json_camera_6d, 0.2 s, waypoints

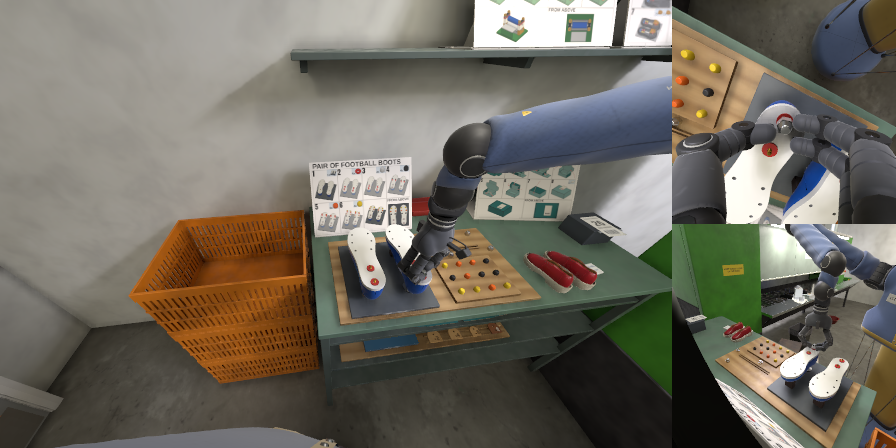R 239 135 627, 0 77 63, -86 32 -39, 17, tips 0 -21 159, 15 19 160, -15 18 160. Base. Camera 639, 0 -77 -64
{"arm": {"position": [0.239, 0.135, 0.627], "rotation": [0.510, 0.546, -0.665, -0.860, 0.324, -0.394], "gripper": 0.017, "thumb": [0.000, -0.021, 0.159], "index": [0.015, 0.019, 0.160], "middle": [-0.015, 0.018, 0.160]}, "base": [0.000, 0.000, 0.000]}

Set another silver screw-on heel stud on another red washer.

{"arm": {"position": [0.238, 0.121, 0.615], "rotation": [0.506, 0.546, -0.668, -0.863, 0.323, -0.389], "gripper": 0.017, "thumb": [0.000, -0.021, 0.159], "index": [0.015, 0.019, 0.161], "middle": [-0.015, 0.019, 0.160]}, "base": [0.000, -0.001, 0.001]}
